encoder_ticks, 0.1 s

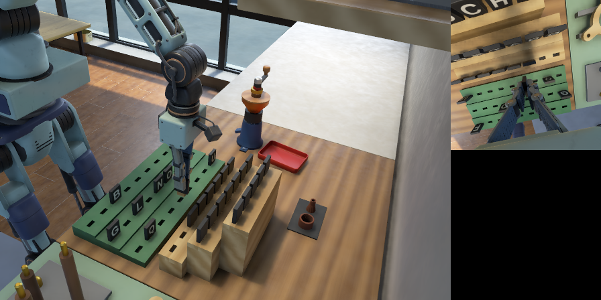R joints 11 41 7 98 -7 43 -2, 543 -53 157, -1 0 -100, 2 -100 0, 8. Torso joints 428. Base. Camera 868 -623 714, -30 76 -58, 91 42 7
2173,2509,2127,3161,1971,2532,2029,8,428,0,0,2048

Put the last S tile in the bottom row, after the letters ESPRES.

2251,2536,2204,3122,1900,2555,1748,0,428,0,0,2048
